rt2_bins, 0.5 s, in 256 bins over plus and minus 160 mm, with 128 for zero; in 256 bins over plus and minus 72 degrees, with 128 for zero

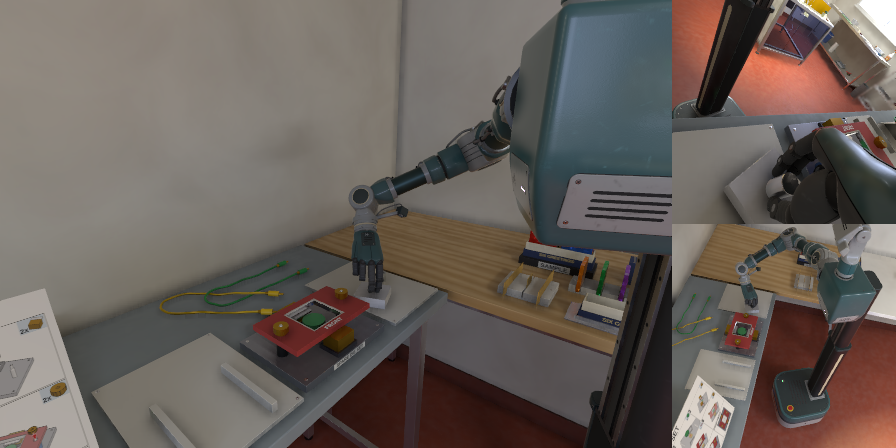R 354 -341 43, 0 -1 -100, -34 94 -1, 19, tips 15 28 124, 24 62 126, 6 62 126, -10 40 66, -21 39 60. Base. Camera 185 488 477, 29 -91 -31, -95 -30 -1

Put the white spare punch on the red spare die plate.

0 128 128 128 128 128 128 250 129 138 125 127 123 127 128 123 126 128 128 124 128 129 124 128 128 128
